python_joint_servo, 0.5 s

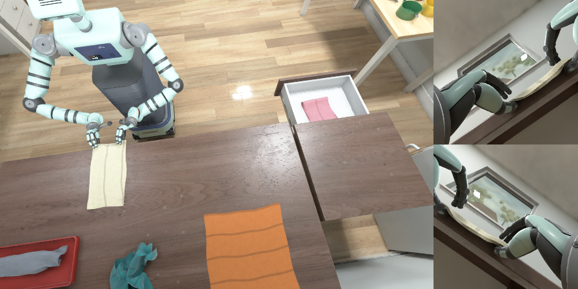R joints 70 44 -88 102 -31 -96 154, 614 -67 803, 93 25 -28, 30 0 96, 17, tips 13 23 105, 18 52 105, 4 53 105. L joints 49 37 -60 101 -54 -68 134, 614 57 804, 92 -27 -29, -30 0 -96, 17, tips 13 -23 105, 18 -54 105, 3 -52 105. Torso joints 121. Base. Camera 1107 535 1756, -39 2 -92, 14 99 -4
right.servo_j([1.223, 0.772, -1.530, 1.772, -0.543, -1.667, 2.682])
right.gripper.move(0.017)
right.move_thumb(0.013, 0.023, 0.105)
right.move_index(0.018, 0.052, 0.105)
right.move_middle(0.004, 0.053, 0.105)
left.servo_j([0.860, 0.648, -1.042, 1.757, -0.950, -1.188, 2.333])
left.gripper.move(0.017)
left.move_thumb(0.013, -0.023, 0.105)
left.move_index(0.018, -0.054, 0.105)
left.move_middle(0.003, -0.052, 0.105)
torso.move(0.121)
base.move(0.000, 0.000, 0.000)

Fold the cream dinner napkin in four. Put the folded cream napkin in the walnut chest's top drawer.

right.servo_j([1.233, 0.808, -1.508, 1.858, -0.445, -1.626, 2.609])
right.gripper.move(0.000)
right.move_thumb(0.013, 0.033, 0.105)
right.move_index(0.018, 0.042, 0.106)
right.move_middle(0.004, 0.043, 0.105)
left.servo_j([0.853, 0.667, -1.014, 1.838, -0.799, -1.164, 2.210])
left.gripper.move(0.000)
left.move_thumb(0.013, -0.034, 0.105)
left.move_index(0.018, -0.046, 0.105)
left.move_middle(0.003, -0.042, 0.106)
